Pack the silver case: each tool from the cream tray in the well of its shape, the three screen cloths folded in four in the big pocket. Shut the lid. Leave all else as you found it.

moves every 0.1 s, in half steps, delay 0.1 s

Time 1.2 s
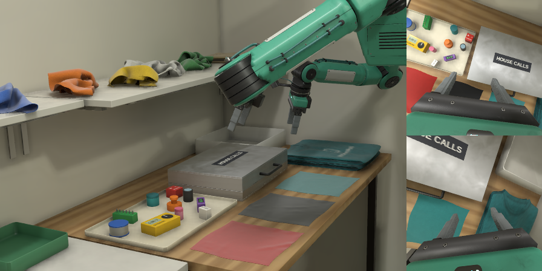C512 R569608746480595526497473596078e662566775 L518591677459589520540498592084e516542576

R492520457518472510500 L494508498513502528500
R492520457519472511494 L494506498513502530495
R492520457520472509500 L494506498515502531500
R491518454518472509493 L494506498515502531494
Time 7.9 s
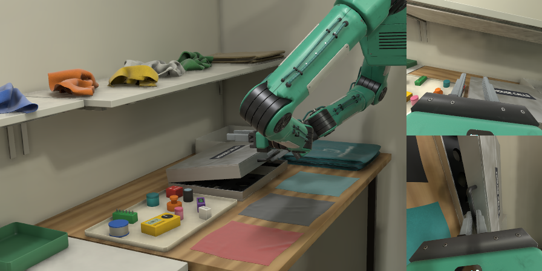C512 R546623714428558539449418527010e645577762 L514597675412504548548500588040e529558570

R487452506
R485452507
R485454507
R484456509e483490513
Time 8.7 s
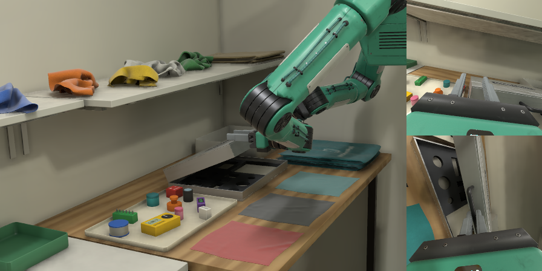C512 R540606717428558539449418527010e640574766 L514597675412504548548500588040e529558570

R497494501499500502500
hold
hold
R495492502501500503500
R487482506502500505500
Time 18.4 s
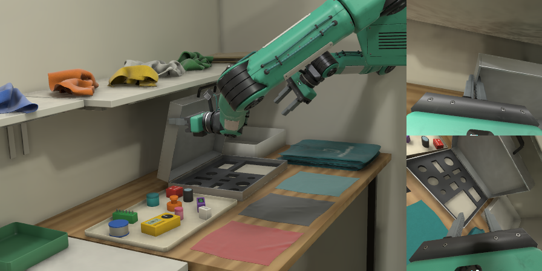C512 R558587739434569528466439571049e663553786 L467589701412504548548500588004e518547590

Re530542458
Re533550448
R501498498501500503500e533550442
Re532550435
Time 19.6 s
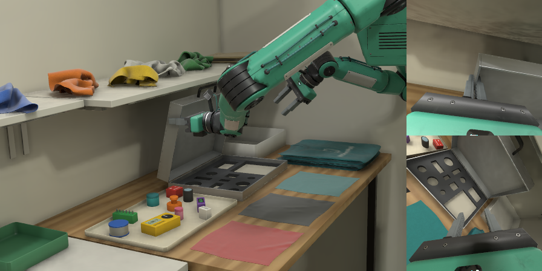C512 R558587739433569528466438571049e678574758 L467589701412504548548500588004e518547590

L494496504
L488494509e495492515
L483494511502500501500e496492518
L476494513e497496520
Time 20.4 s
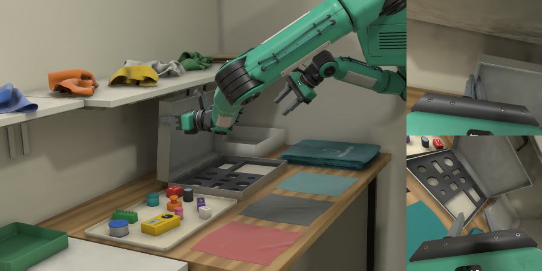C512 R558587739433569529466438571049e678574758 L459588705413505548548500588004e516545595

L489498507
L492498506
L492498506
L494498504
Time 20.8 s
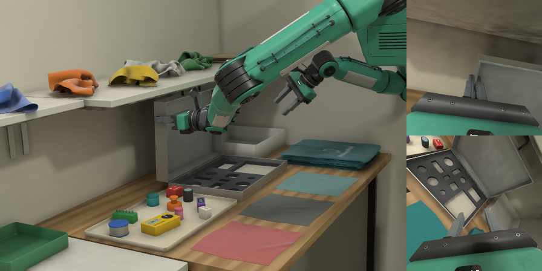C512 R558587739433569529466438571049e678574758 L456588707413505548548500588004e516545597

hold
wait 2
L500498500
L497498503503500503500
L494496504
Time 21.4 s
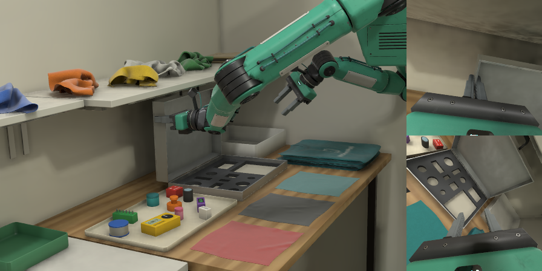C512 R558587739433569529466438571049e678574758 L455588707412505548548500588004e516545598

L492498506503498503500
L492498506
L492498506
L492498506
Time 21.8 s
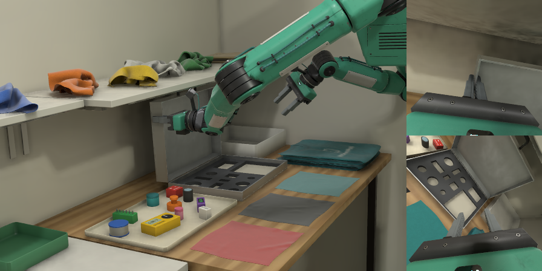C512 R558587739433569529466438571049e678574758 L453588709412503548548500588004e517545600

L492498506
L492498506
L492498506
L492498506
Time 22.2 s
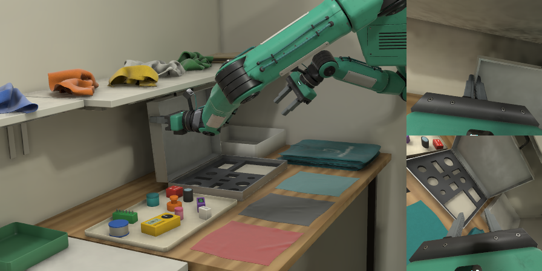C512 R558587739433569529466438571049e678574758 L450589710412503548548500588004e517545602

L492498506e500496517
L492498506
L492500506
L505496498500500500500
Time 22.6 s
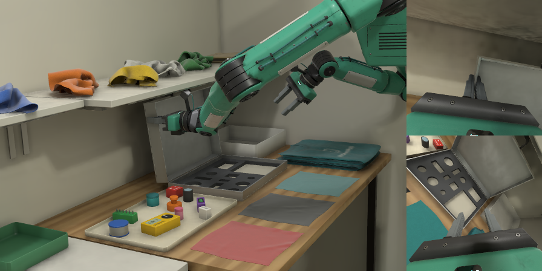C512 R558587739433569529466438571049e678574758 L448589711412503548548500588004e517544605

hold
hold
hold
hold
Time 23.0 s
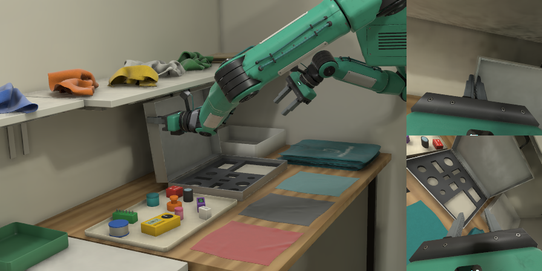C512 R558587740433569529466438571049e678574758 L448589711412503548548500588004e517545604

hold
L503498499503498499500
L500498500
L495500502
L492502504
L490502505
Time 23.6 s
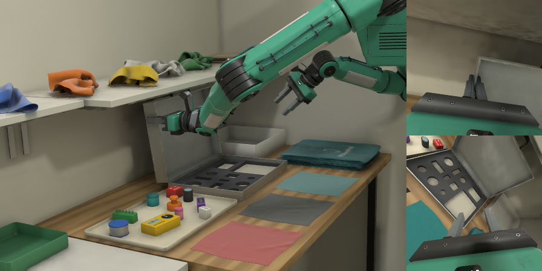C512 R558587739433569529466438571049e678574758 L448589711412503548548500588004e517545604

L490502503
L492502504
L503498499500500500500
hold
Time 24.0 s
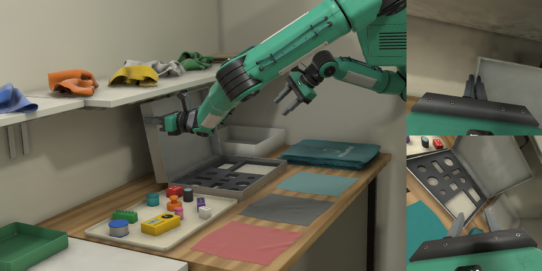C512 R558587739433569529466438571049e678574758 L446590712412503548548500588004e517545606

L501498498
hold
hold
hold
L503498499503498499526
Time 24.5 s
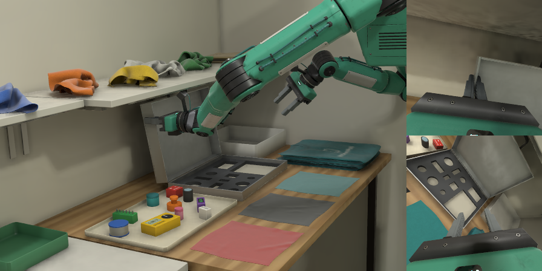C512 R558587740433569529466438571049e678574758 L446590712412503548548500588004e517545606

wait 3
L501498496
hold
hold
L506498496
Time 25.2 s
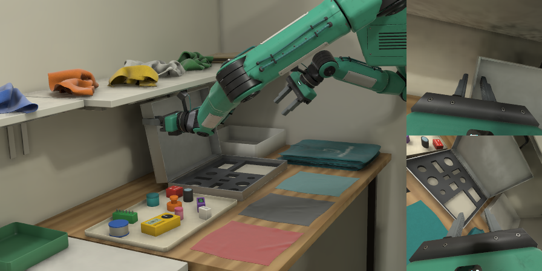C512 R558587740433569528466438571049e678574758 L446590712412503548548499588030e517545606

L509498493
L522496485
L538496475
L554498468e498504459
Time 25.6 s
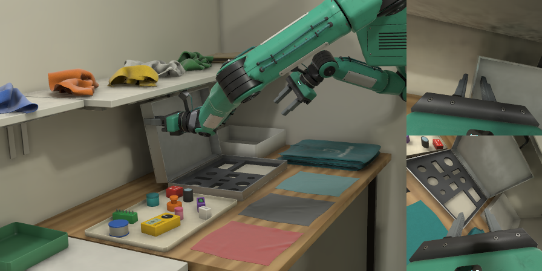C512 R558587740433569528466438571049e678574758 L448590711412503547547499588030e517545604

L558496461499500497500
L560500451496504494500
L557506440491506488503e494490426
L556510431489508483500e493480419
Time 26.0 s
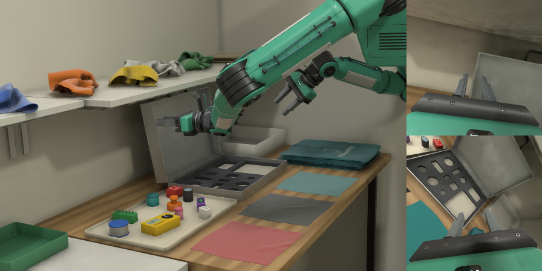C512 R558587740433569528466438571049e678574758 L462590702413508549549500587031e516545588

L555510428488508481500e495476418
L556512426488508479500e499474419
L558510427486508478500e501470420
L558510425486510478500e502466422
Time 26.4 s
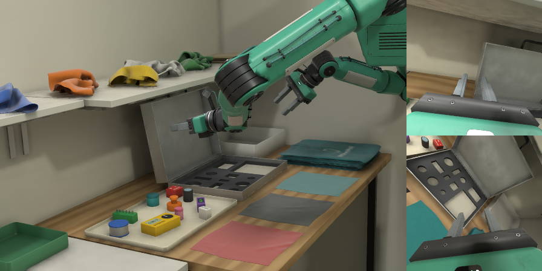C512 R558587739433569528466438571049e678574758 L474593686418525552554499584033e516540570

L554510426486510478503e503462427
L542504430485510478500e500454434
L531500437481510476500e497446444
L519494439477508475500e492434451
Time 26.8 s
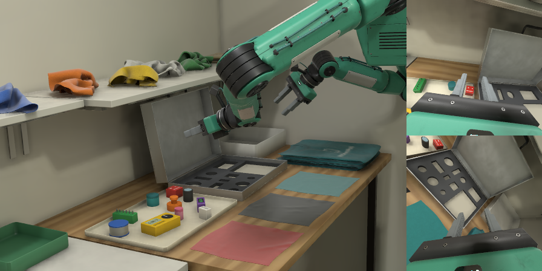C512 R558587739433569529466438571049e678574758 L483594673427541554559499581036e517533559

L514490443475508474500e491430459
L512486443476510472500e492422463
L510486442476510472500e493420466
L508484441476508472500e496422469
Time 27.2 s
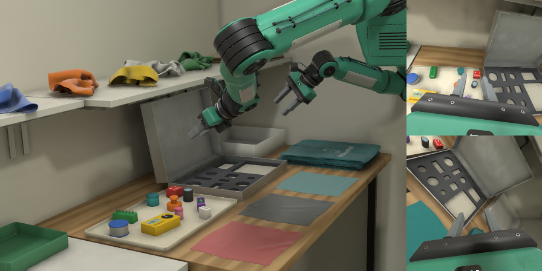C512 R558587739433569529466438571049e678574758 L487593660440562550564501577036e515519549

L510486442476508472500e497424478
L512484443475510474500e498422480
L512484443475510474500e500428487
Re497502501 L511484445477508475500e502434488
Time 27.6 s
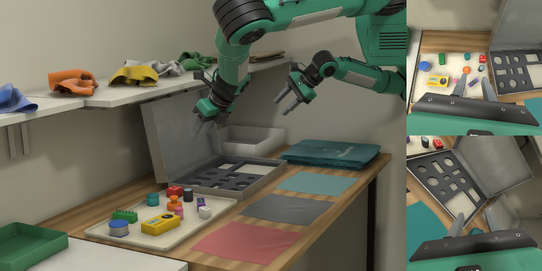C512 R558587739433569529466438571049e678574758 L489589646459582539570501571036e515499542

L510486448479506476500
L507488462485506482500
L504490478491504488500
L503496491
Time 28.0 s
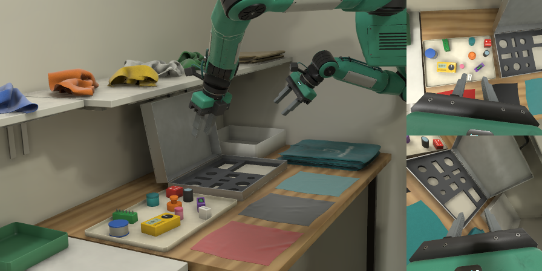C512 R558587739433569529466438571049e678574758 L491587637473591530573499568036e516492540

hold
hold
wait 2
R503502499 L501502498
R503512499e498514499 L501512498e499510504
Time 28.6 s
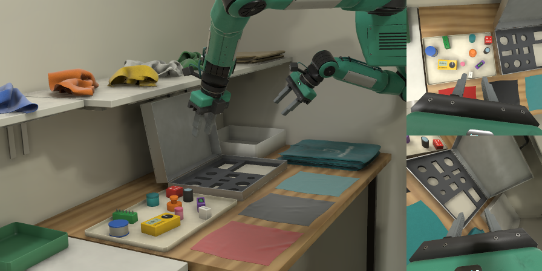C512 R558587739433569529466438571049e678574758 L491587636475592529574499568036e516491539

R502526501e497528501 L502524501e499524504
R502538501e497540501 L502536501e499538504
R502546501e498544499 L502546501e499546504
R503552499e501544498 L503550499e496550505
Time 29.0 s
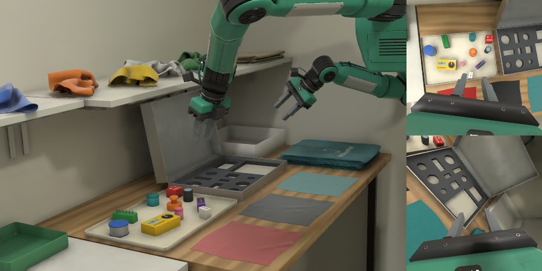C512 R558593739433569529466438571049e678579758 L491592636475592529574499568036e516496540

R503550499e501544498 L503548499e497548503
R502542501e498544499 L503544499e499544504
R502540501e497544501 L503540499e499544504
R502540501e497544501 L502540501e499544502
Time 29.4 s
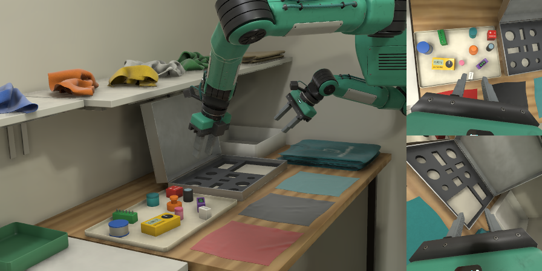C512 R558605739433569529466438571049e678591757 L491604636475592529574499568036e516508540

R502540501e497542501 L502540501e499544502
R503540499e498542499 L503540499e499542504
R503540499e498542499 L503538499e499540502
R503538499e497542501 L502538501e499542502
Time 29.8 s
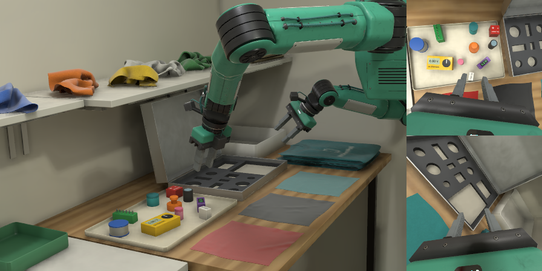C512 R558613739433569529466438571049e678598757 L491612636475592529574499568036e516515540

R502538501e497542501 L502538501e499542504
R502538501e497542501 L502538501e499540502
R502540501e498544499 L503540499e499542502
R502538501e496542501 L503538499e499540502
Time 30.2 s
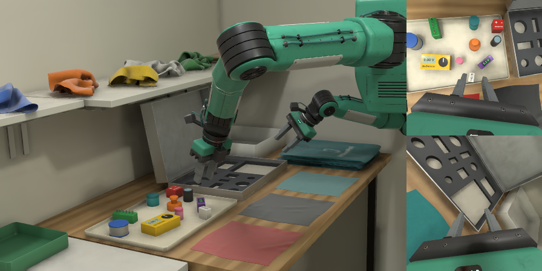C512 R558621739433569529466438571049e678607757 L491621636475592529574499568036e516524540

R503532499e495542502 L503530499e500538500
R503520499e492534504 L502518501e500528500
Re493518502 L502508501
L502500501
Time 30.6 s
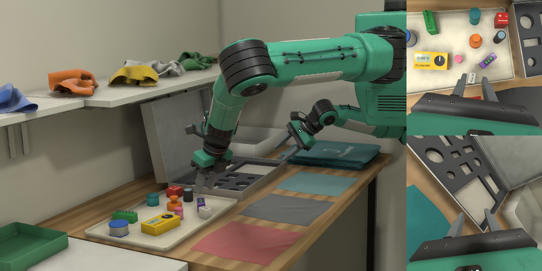C512 R558628739433569529466438571049e678616758 L491628636475592529574499568036e516532539

hold
hold
hold
Le501512496
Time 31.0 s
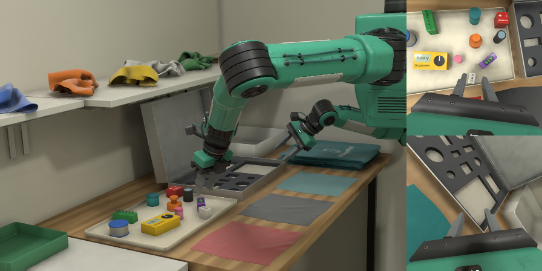C512 R558628739433569529466438571049e678616758 L491628636475592529574499568036e516532539

Re498500499 Le509536486
Le514550479
Re498502499 Le516558480
Le517554481
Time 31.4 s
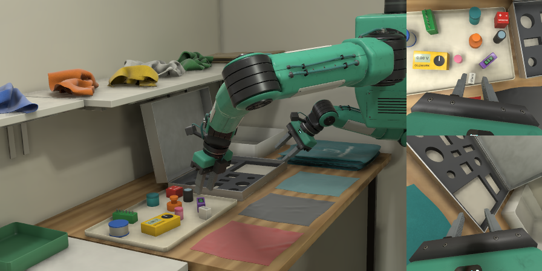C512 R558629739433569528466438571049e678616758 L491628636475592529574499568036e518538537

Le517554487
R502502501 Le517552487
Le518554491
Le520556492
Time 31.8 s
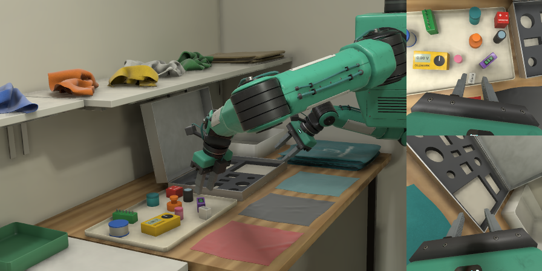C512 R558629739433569529466438571049e678616758 L491628636475593529574499568036e522549533

Le519552494
L501498498e518548496
Le520552498
Le521554501
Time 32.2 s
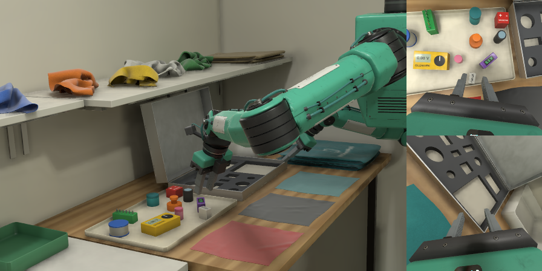C512 R558629739433569529466438571049e678616758 L491628636475593529574499568036e526560531

Le522554504
Le523556506
Le525558509
Le526558511
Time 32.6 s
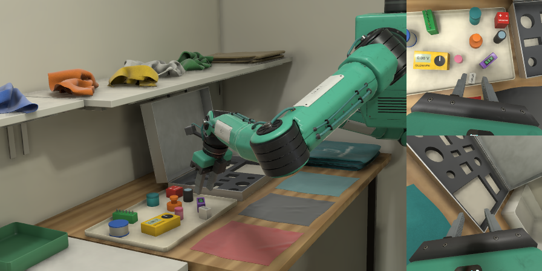C512 R558629739433569529466438571049e678616758 L491628636476593529574498567036e533575532

Le529560514
Le531564520
Le532566524
Le533566527
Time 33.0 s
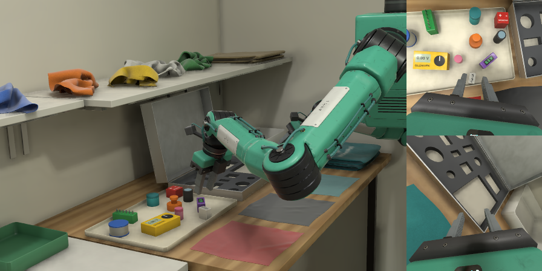C512 R558628739433569529466438571049e678615758 L491628636476592529574498567036e538585534

L501500498e529556525
Le516530516
hold
L502498501
